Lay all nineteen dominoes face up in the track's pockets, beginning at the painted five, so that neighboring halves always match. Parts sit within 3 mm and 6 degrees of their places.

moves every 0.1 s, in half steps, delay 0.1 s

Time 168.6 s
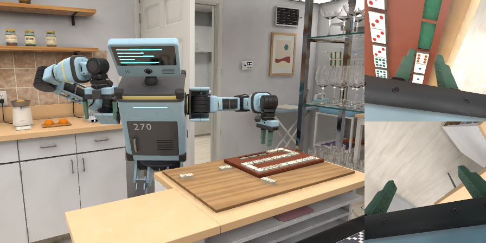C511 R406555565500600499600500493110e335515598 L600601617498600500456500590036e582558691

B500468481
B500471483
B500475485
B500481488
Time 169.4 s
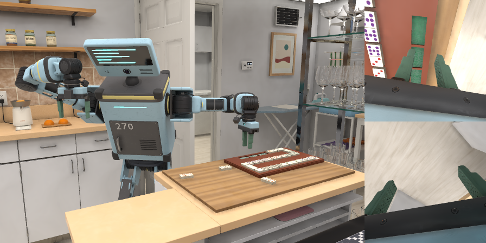C511 R380555571500600499599500486110e315515608 L578601608499600500462500593036e567558684

hold
hold
hold
L492500493500512500507e503484498
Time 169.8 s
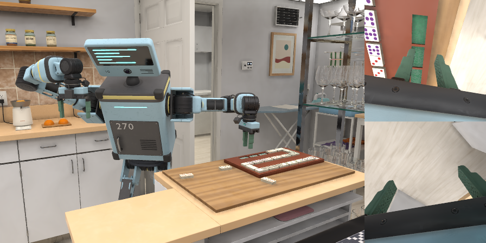C511 R381555571500600499599500486110e315515608 L578601608498600500462500593036e567558684

L478502482500526500500e508470491
L459502468500548500500
L444502454500568500500
L434502445500580500500e532498443
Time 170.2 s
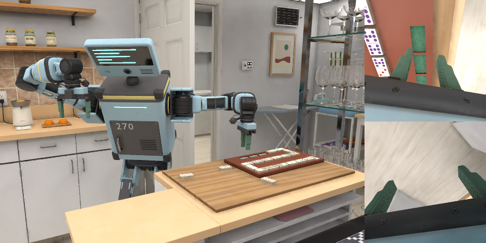C511 R381555571500600499599500486110e315515608 L572601603499600500488500599043e571553679

L432504445500584500500e532502436
L432504445498584501500e529500426
L432504445499586503500e529498421
L432504445501584502500e527496413
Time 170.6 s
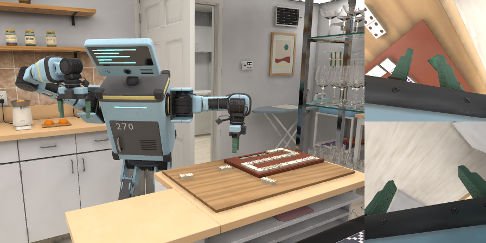C511 R381555571500600499599500486110e315515608 L556602591499600501550500587043e578553663

L432504445500584500500e522496405
L432504445500584500500e517498405
L432502442498584501500e511494402
L432504445498584501500e503496400
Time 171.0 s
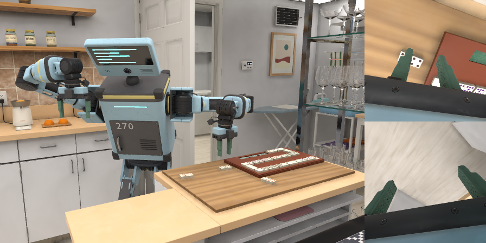C511 R381555571500600499599500486110e315515608 L542603579499600502592500540043e581552641

L432502445498584501500
L432504445500584500500
L432504442498584501500
L432506442498584501500
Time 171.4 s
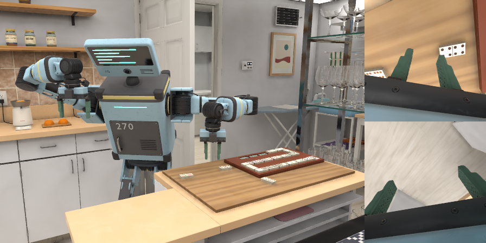C511 R381555571500600499599500486110e315515608 L526604566500600502597500477043e579551619

L431506443498584501500
L431510443498584501500
L433516446498582501500e461496416
L441520453500572500500
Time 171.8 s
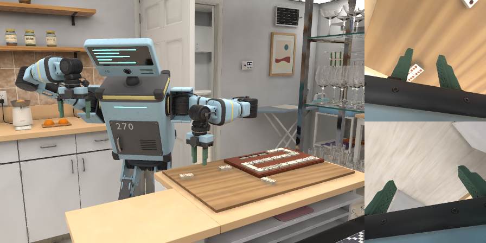C511 R381555571500600499599500486110e315515608 L511606554500600501565501424043e571551599

L455520461497556499500
L473518476498536501500
L486512487500520500500
L493508495500508500500
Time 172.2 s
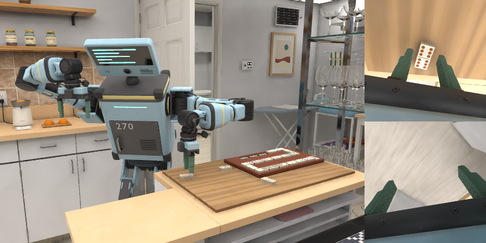C511 R381555571500600499599500486110e315515608 L503610547500600500533500406043e566552590

hold
L500502500
hold
hold
hold
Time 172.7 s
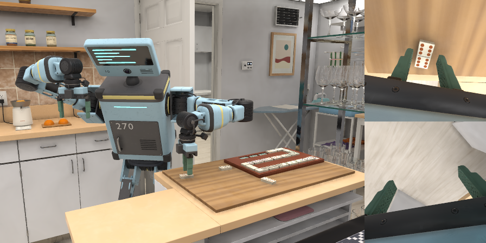C511 R381555571500600499599500486110e315515608 L502611547500600500531500405043e566552590

L492510498
L482520497500502500500
L486520496
L495514499
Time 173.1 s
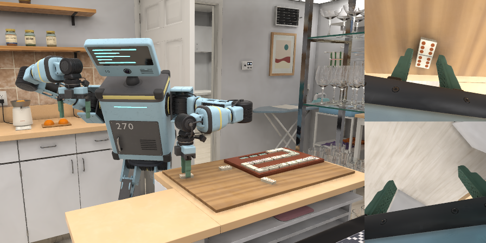C511 R381555571500600499599500486110e315515608 L500614546500600500530500405043e564553588

hold
hold
L500500500498500501472
hold
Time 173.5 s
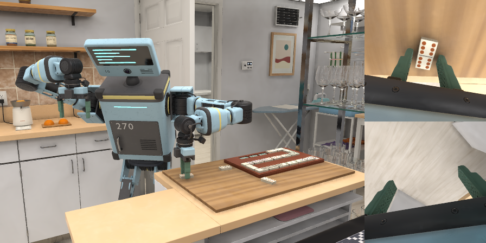C511 R381555571500600499599500486110e315515608 L500615546500600500530500405033e565553588

hold
hold
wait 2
L500482500
L504464502
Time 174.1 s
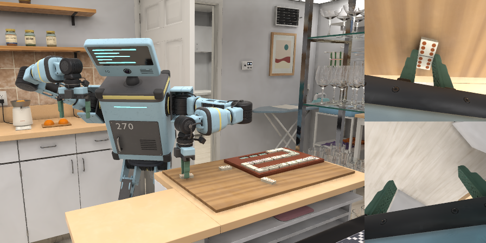C511 R381555571500600499599500486110e315515608 L500614546500600500531500405026e565553588

L513460511500498500500
L531466522
L559472540502496499500
L584482558502496499500
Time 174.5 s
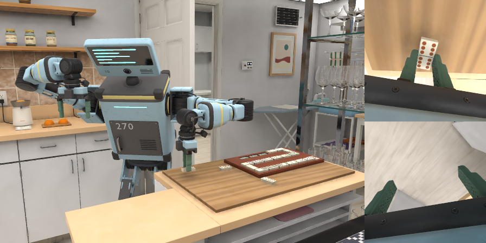C511 R381555571500600499599500486110e315515608 L504606549500600499532499405026e570551596

L595492570500494500500
L600498574500494500500
L601500572502494499500
L600500570502494499500e524506636
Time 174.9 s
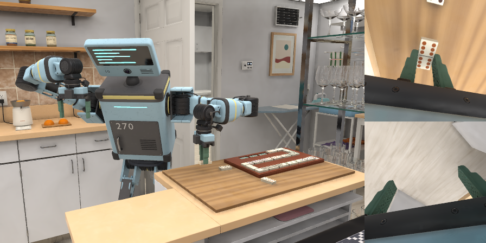C511 R381555571500600499599500486110e315515608 L526604564500600499536499407026e580551624

L601500572500494500500e509508640
L601500572500494500500e497512635
L601500572502494499500
L601500572502494499500
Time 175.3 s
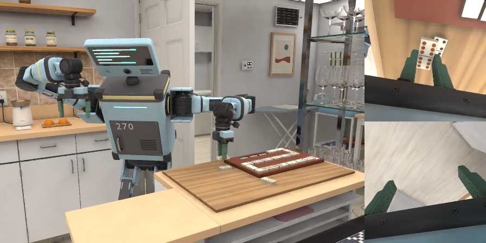C511 R381555571500600499599500486110e315515608 L548604580500600499540499408026e580553654

L600500570500494500500
L600500570500494500500e466506598
L602502571e465508580
L602502571500494500500e466504565
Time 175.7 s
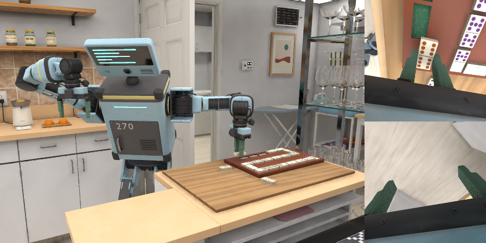C511 R381555571500600499599500486110e315515608 L570604595500600499544499410026e573553675

L602502571e468500557
L599504568501494497500e472500548
L585510560501494497500e479502532
L566512547e488502516
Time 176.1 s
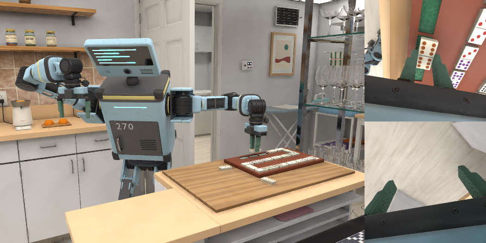C511 R381555571500600499599500486110e315515608 L591605611500600499548499412026e567554685

L545512530500498500500
L524508514
L509504504
L503504501
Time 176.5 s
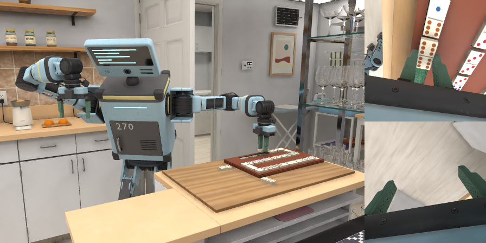C511 R381555571500600499599500486110e315515608 L600607617500600499549499413026e566554686

hold
hold
hold
L492500493
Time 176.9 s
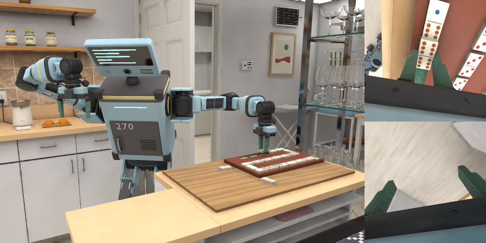C511 R381555571500600499599500486110e315515608 L600608617500600499549499413026e566554686

L485502490
L489508493
L496512498
L500512500
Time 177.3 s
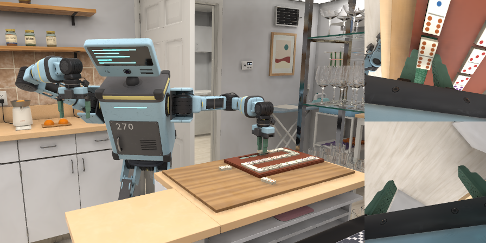C511 R381555571500600499599500486110e315515608 L598610615500600499549499413026e566554686

L500510500
L500508500
L500506500499500498510
hold
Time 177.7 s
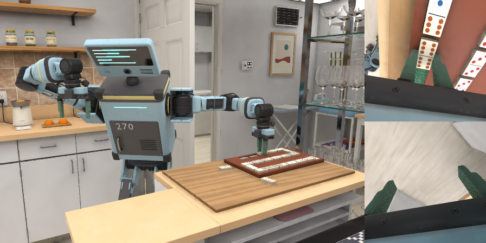C511 R381555571500600499599500486110e315515608 L598611615501600499549499413036e566555686

hold
hold
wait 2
L500486500
L501474497500500500507e502498496
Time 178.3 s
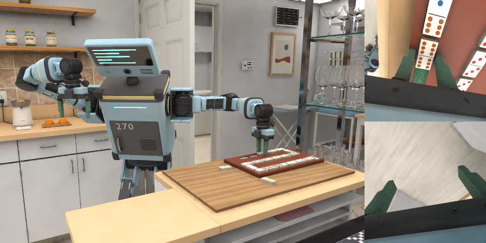C511 R381555571500600499599500486110e315515608 L598610615501600499549498413036e566554686

L497472483502508499500e509498488
L493478463500518500500
L486484427501534502500
L480490396502548499500e546494416
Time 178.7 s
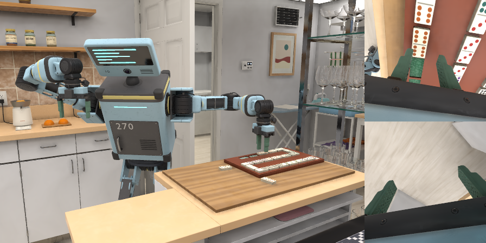C511 R381555571500600499599500486110e315515608 L597605607500600499536499407043e570553680

L477494379502558499500e548496399
L476496373500560500500e542498388
L475498371500560500500e534496382
L475500371500560500500e525496382
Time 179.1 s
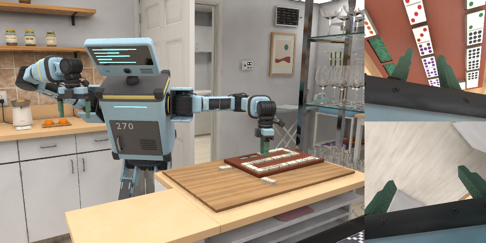C511 R381556571500600500599500486110e315516608 L591604580500600500492500400043e579552656

L476498373500560500500e516494378
L476500373499560498500e506494381
L476508373500562500500
L476510373498560501500
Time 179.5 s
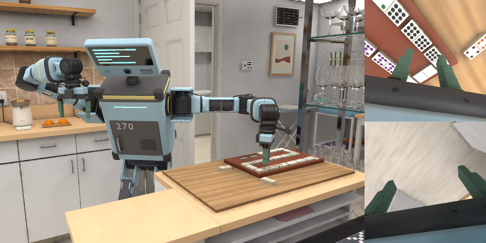C511 R381555571500600499599500486110e315515608 L586605552500600500448500414043e581551629

L479518395498550501500
L484522415499540498500
L490522446499526498500
L496516472499514498500
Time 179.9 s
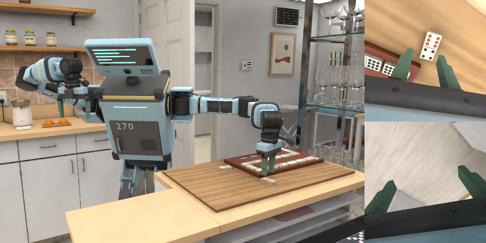C511 R381555570500600499599500486110e315515608 L582609533500600501425500434043e576551610

L501510490
hold
L500502500
hold
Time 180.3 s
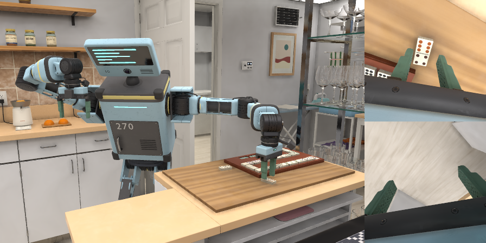C511 R381555571500600499599500486110e315515608 L582610531501600500424501436043e576552608

hold
hold
hold
L501500502
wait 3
L501512506
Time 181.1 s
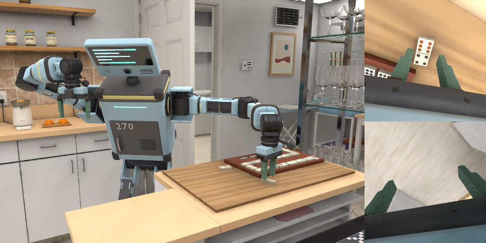C511 R381555571500600499599500486110e315515608 L582610532501600500424501435043e576552609

L501522511
L500522509
L499514503
hold
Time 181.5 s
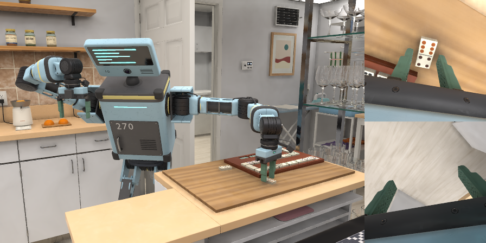C511 R381555571500600499599500486110e315515608 L582614533501600500424501435043e577552610

L500502500
L500500500498502501472
hold
L502500499500500500500
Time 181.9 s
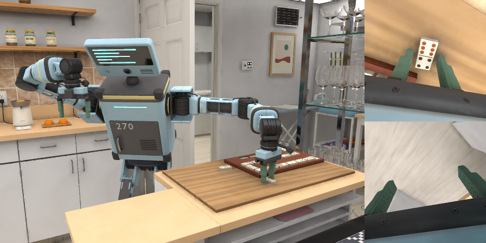C511 R381555571500600499599500486110e315515608 L582615533500600500423500436030e577552610

hold
L500500500
hold
hold
L500482500
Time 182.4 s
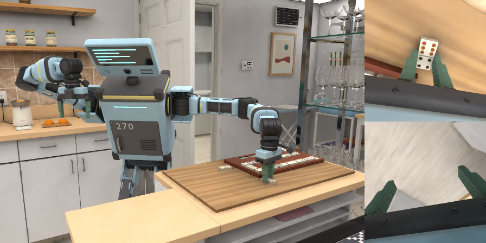C511 R381555571500600499599500486110e315515608 L582615533500600500423500436026e577552610

L499464503500498500500
L500458516500492500500
L501464534500482500500
L504474564500466500500
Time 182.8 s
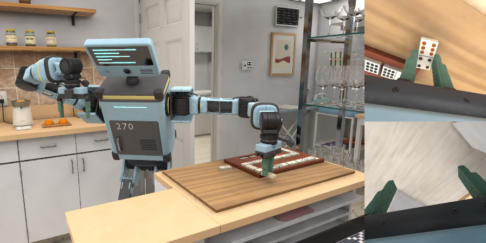C511 R381555570500600499599500486110e315515608 L582607537500600499428500431026e578551614

L505484594501452502500
L505492610501442502500e518502607
L503496614501440502500e510508607
L504500615501440502500e501510615
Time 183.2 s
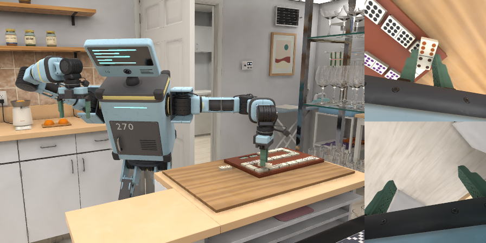C511 R381555571500600500599500486110e315516608 L583604559500600499461500408026e581552636

L503500614501440502500e493506612
L504502615503438501500e485504610
L504502613503438501500e477504605
L505504614501438502500e468504606
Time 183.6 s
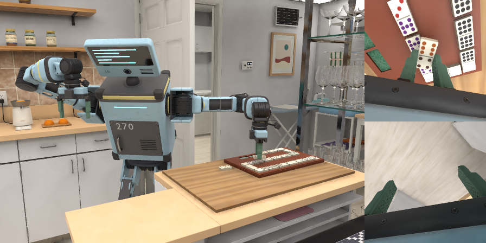C511 R381555571500600499599500486110e315516608 L584604583500600500506500400026e578553661

L504506613500440500500e460504603
L503510597500450500500e459504590
L501512575501460502500e466502565
L502510547501474502500e475502542
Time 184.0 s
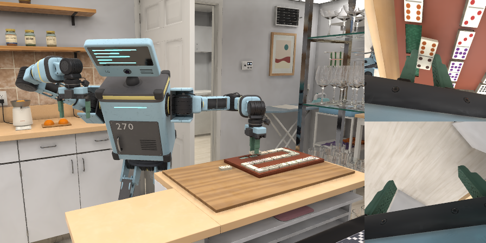C511 R381555571500600499599500486110e315515608 L585606604500600499543499410026e570554680

L500508525502486499500e487502521
L500504509
L501504502
hold
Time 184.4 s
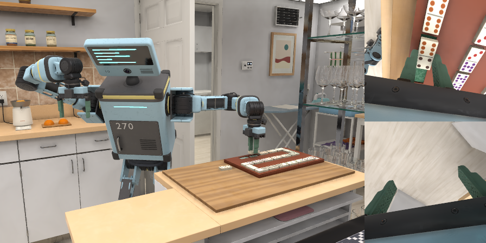C511 R381555571500600499599500486110e315515608 L585608608500600500548500413026e568554683

L500500500
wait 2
L500508500
L500516500500498500500
L500516500
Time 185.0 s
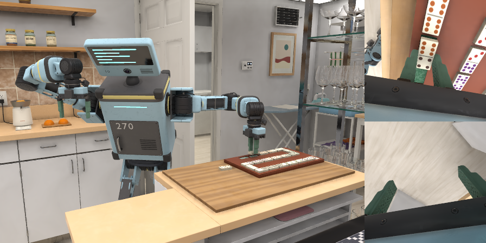C511 R381555571500600499599500486110e315515608 L585609608500600500548500413026e568554683

L500510500
L500508500
L500506500500500500510
hold
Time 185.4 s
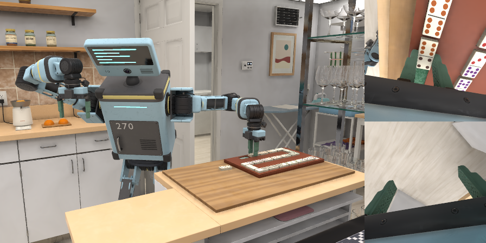C511 R381555571500600499599500486110e315515608 L585611608500600500549500413027e568554683

hold
hold
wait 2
L500488500
L497474499500500500507
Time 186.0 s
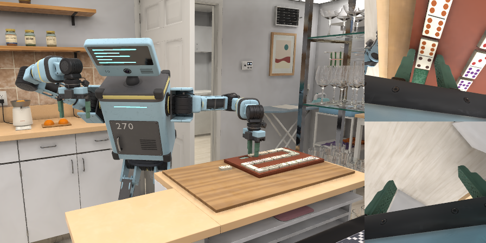C511 R381555571500600499599500486110e315515608 L585611608500600500549500413036e568554683

L487472489500502500500e505500493
L472476475500504500500e511502482
L448484449500506500500e524500457
L425490430500508500500e533498437
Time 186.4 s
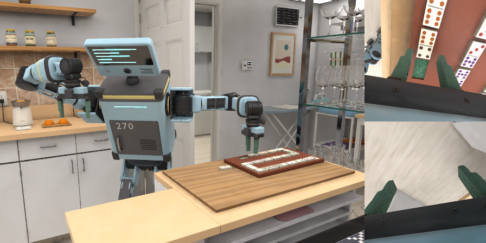C511 R381555571500600499599500486110e315516608 L581606604501600500547500412043e571554679

L411494417500508500500e540496420
L409500416500508500500e539496402
L408504415501510502500e535496388
L413510416500510500500e528496387
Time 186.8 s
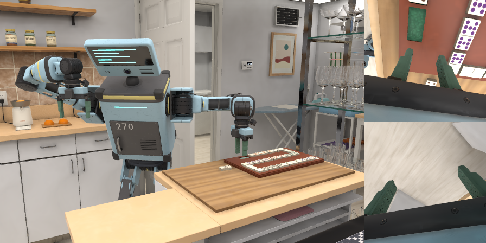C511 R381555571500600499599500486110e315515608 L561605586501600500542500409043e579553658

L422518427498508501500
L438522443498506501500
L460520463
L479516480
